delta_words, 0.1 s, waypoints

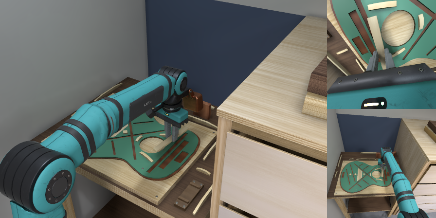R 16 776 982, 0 100 0, -74 -1 67, 19. Camera 822, -1 56 83, 100 2 0

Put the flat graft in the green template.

R right 9 down 14 near 40 ccw 8 close 19
